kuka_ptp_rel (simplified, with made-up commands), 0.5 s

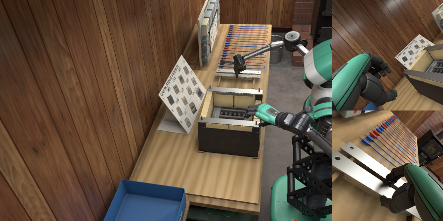R joints 118 63 -123 92 61 -95 118, 516 -481 49, 0 -9 -100, 1 -100 9, 28, tips 15 29 123, 23 71 124, 6 73 125, -10 40 60, -21 40 54. L joints 102 111 -50 114 137 -63 -21, 360 361 407, 47 -33 -82, -68 46 -57, 42, tips 15 -18 125, 22 -75 126, 4 -75 125, -13 -76 122, -28 -77 109. Torso joints 237. Base. Camera 347 1456 1360, 27 -73 -63, -96 -26 -11

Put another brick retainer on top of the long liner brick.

R: PTP_REL {A1 4.83, A2 -3.24, A3 2.32, A4 1.20, A5 1.92, A6 -2.68, A7 -5.80}
R: GRIP(12.0)
R: SET_thumb({thumb_x 1.2, thumb_y 1.1, thumb_z 0.1})
R: SET_index({index_x 0.1, index_y -4.3, index_z -0.4})
R: SET_middle({middle_x 0.0, middle_y -4.4, middle_z -0.8})
R: SET_ring({ring_x -0.4, ring_y 1.2, ring_z -2.9})
R: SET_little({little_x -0.4, little_y 0.9, little_z -1.4})
L: PTP_REL {A1 0.05, A2 0.08, A3 -0.15, A4 -0.12, A5 0.13, A6 -0.04, A7 -0.21}
